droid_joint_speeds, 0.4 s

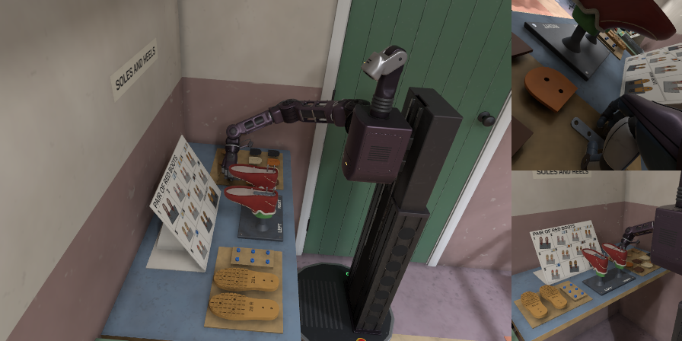R joints 71 41 -95 57 127 -61 -89, 536 -219 770, 0 0 -100, 4 100 0, 12, tips 14 22 90, 14 57 92, 5 36 62, -8 34 55, -18 33 49. Torso joints 630. Base. Camera 416 1044 1676, 1 -83 -56, -100 -6 6

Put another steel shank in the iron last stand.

[-0.04, -0.03, 0.01, -0.05, 0.00, 0.00, -0.04, 0.86, 0.000, 0.006, 0.000, 0.000, -0.004, 0.000, 0.000, 0.000, 0.000, 0.000, 0.000, 0.000, 0.000, 0.000, 0.000, 0.000, 0.000, 0.000, 0.000]
